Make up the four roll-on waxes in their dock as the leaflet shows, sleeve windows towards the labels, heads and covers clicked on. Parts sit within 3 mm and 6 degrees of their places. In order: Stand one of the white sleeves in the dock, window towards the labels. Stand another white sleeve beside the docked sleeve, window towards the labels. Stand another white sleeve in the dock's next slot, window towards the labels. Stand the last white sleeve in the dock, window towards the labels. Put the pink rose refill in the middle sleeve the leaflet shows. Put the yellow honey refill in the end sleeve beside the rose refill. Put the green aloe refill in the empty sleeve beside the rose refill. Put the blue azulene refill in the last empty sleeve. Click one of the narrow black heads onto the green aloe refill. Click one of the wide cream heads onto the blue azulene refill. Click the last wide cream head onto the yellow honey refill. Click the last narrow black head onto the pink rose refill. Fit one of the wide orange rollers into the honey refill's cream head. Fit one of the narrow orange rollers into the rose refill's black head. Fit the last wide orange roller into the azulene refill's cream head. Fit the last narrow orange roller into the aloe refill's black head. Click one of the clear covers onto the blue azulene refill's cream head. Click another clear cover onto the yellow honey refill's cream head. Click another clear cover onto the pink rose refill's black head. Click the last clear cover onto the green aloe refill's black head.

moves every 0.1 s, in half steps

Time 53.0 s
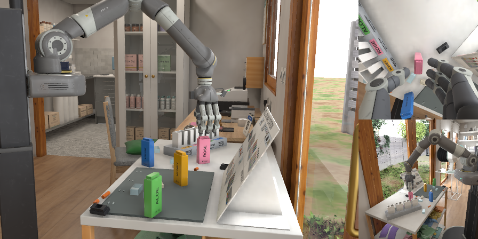C510 R524573612502600497536497407041t500467676i530531678m500531678r470531678e450439633

R500504494
hold
hold
R498522499
R497542500500498500500
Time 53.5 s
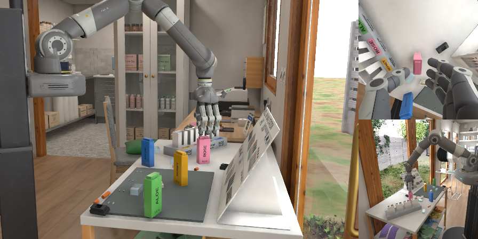C510 R524575612502600497536496407041t500467676i530531678m500531678r470531678e451441633

R499550502
R500544500500498500500
R498526499
hold
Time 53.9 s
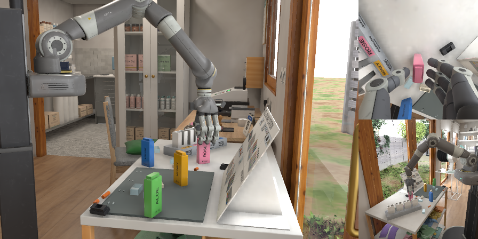C510 R523584612501600497538497407041t500467676i530531678m500531678r470531678e454446633

hold
R499500502t500504500i500496500m500496500r500496500
Rt500505500m500495500r500495500
Rt500505500i500495500m500495500
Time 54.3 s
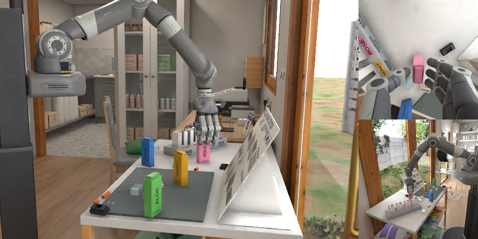C510 R523584612501600497538497407036t500469676i530529678m500529678r470528678e454446633

Rt500505500i500496500m500495500r500495500
Rt500505500i500496500m500495500r500495500
Rt500505500i500496500m500495500r500495500
Rt500505500i500496500m500495500r500495500
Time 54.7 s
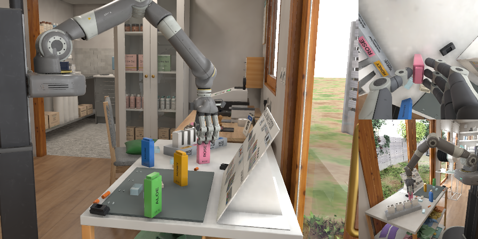C510 R523584612501600497538496407026t500474676i530524678m500523678r470523678e454446633

Rt500501500i500496500m500499500r500495500
Ri500496500r500500499
Ri500495501m500501500r500501500
Rt500506498i500499499m500497499r500497499
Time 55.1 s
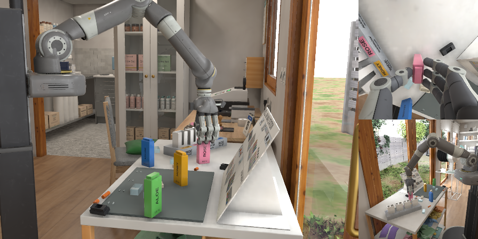C510 R523584612501600497538496407026t500474676i530520679m500523678r470522678e454446633

Rt500515495i500495498m500492498r500491498
Rt500518493i500494497m500490497r500490497
R500496500i500492497
R500480500
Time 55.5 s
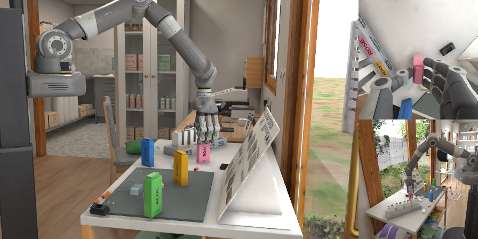C510 R523583612501600497538497407022t500477675i530521678m500522678r470520678e454446633

R500460500t500517494m500490497r500491497
R501452498i500492497
R500456497t500518493i500491497m500489497r500490497
R500476500t500521492i500490496m500488496r500488496
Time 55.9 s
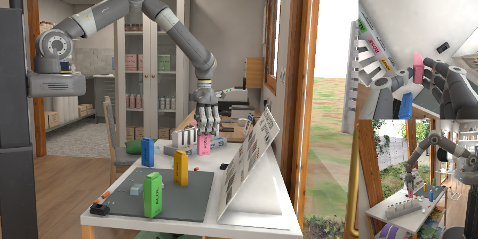C510 R523574612502600497538497407022t500477675i530520678m500521678r470520678e451440632

R500492500t500522491i500489496m500487496
hold
hold
R497482513499498502500
R494466529497494500500
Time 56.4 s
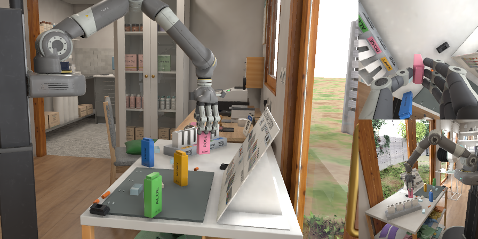C510 R523573612501600496538496408021t500477675i530520678m500521678r470520678e449439633

R488454558496486499500
R480450582492478501500
R478450600489474501500
R477454604487472500500
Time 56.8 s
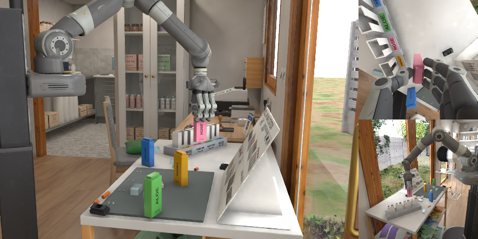C510 R519562629502600491551491415021t500477675i530520678m500521678r470520678e439434642

R477456607487472500500
R478460605487472502500
R477466604489474504500
R478476597489478504500
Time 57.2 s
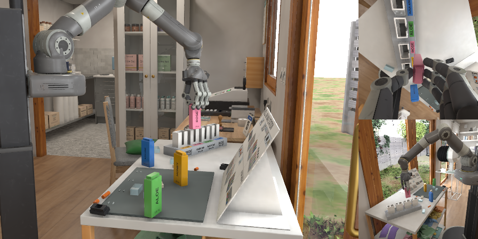C510 R514553652504598483568485428021t500477675i530520678m500521678r470520678e429433652

R483492572493484502500
R489506546
R496506520
hold
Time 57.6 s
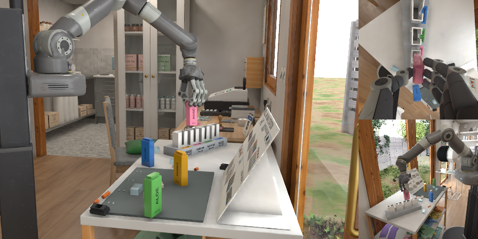C510 R512553663505598480573483434021t500477675i530520678m500521678r470520678e426435657

hold
R500500500
hold
hold
hold
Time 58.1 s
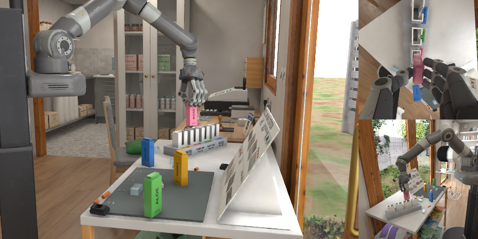C510 R512553663505598480573483434021t500477675i530520678m500521678r470520678e426435657

hold
R500508497
R500516497498502499500
R500516500
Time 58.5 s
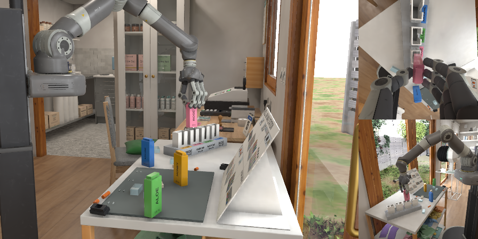C510 R512556663505598480572482433021t500477675i530520678m500521678r470520678e426436658

R499512504
R501508508
R504504511502500501500
R503504500509500502500
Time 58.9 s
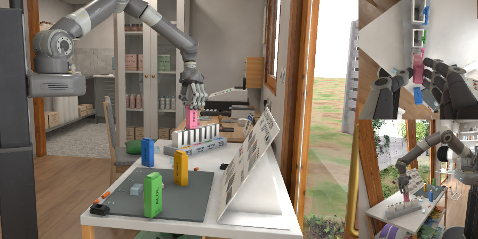C510 R512557665504598481572484433021t500477675i530520678m500521678r470520678e427438659

R503506484517500501500
R502506473520500501500
R502508476520500501500
R499518486513500500500
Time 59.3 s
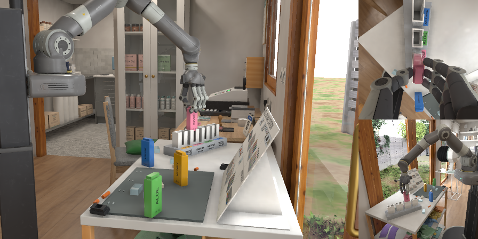C510 R513560660503600494572494431021t500477675i530520678m500521678r470520678e431433651

R498526493
R500544497502500501500
R501560498m500487495r500487495
R501562498
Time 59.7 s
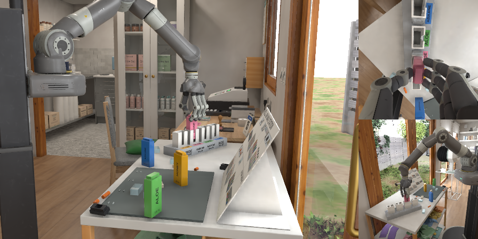C510 R513571660503600495573495431021t500477675i530520678m500521678r470520678e435437651

R500552500
R497540500
R498528499
R501514498
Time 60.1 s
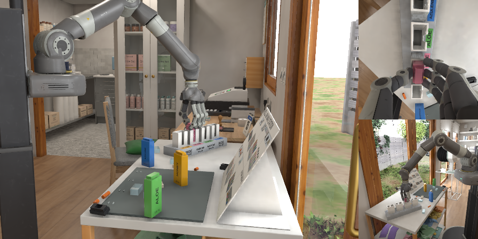C510 R513579660503600495573495431021t500477675i530520677m500521678r470520678e438443652

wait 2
Rt500511496i500494498m500493498r500493498
Rt500499500i500499500m500499500r500499500
Rt500498500i500502500m500501500r500502500
Rt500498500i500503500m500503500r500503500
Rt500497500i500504500m500504500r500504500
